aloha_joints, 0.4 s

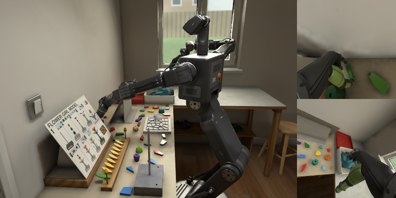R joints 27 109 -16 129 88 -58 38, 380 -370 1117, 0 0 -100, 100 0 0, 96, tips 15 -12 123, 21 106 124, 4 106 125, -13 107 122, -28 104 102. L joints 70 21 -101 41 50 -68 103, 635 329 791, -1 0 -100, -42 -91 0, 39, tips 15 -10 125, 15 -84 125, 6 -44 75, -10 -40 66, -21 -39 60. Torso joints 461. Base. Camera -433 1173 1438, 55 -77 -31, -82 -58 -2
[1.225, 0.375, -1.755, 0.719, 0.881, -1.190, 1.803, 0.40, 0.015, -0.010, 0.125, 0.015, -0.084, 0.125, 0.006, -0.044, 0.075, -0.010, -0.040, 0.066, -0.021, -0.039, 0.060, 0.465, 1.897, -0.278, 2.248, 1.542, -1.010, 0.671, 1.00, 0.015, -0.012, 0.123, 0.021, 0.106, 0.124, 0.004, 0.106, 0.125, -0.013, 0.107, 0.122, -0.028, 0.104, 0.102, 0.461, 0.000, 0.000, 0.000]

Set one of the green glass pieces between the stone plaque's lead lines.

[1.201, 0.345, -1.750, 0.656, 0.876, -1.158, 1.790, 0.41, 0.015, -0.010, 0.125, 0.015, -0.084, 0.125, 0.006, -0.044, 0.075, -0.010, -0.040, 0.066, -0.021, -0.039, 0.059, 0.457, 1.893, -0.269, 2.246, 1.540, -1.013, 0.673, 1.00, 0.015, -0.012, 0.123, 0.021, 0.106, 0.124, 0.004, 0.106, 0.125, -0.013, 0.107, 0.122, -0.028, 0.104, 0.102, 0.461, 0.000, 0.000, 0.000]
